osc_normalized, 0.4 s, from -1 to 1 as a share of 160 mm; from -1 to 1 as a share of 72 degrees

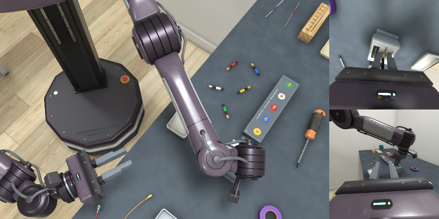R 554 168 196, -25 97 0, 96 25 12, 24. L 586 462 53, -23 16 -96, -59 -81 1, 17. Camera 736 222 869, -38 9 -92, 22 97 0

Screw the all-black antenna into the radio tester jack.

[-0.002, 0.000, 0.001, 0.000, 0.000, 0.000, 0.56, 0.015, 0.037, 0.000, 0.004, -0.001, 0.502, 0.69]
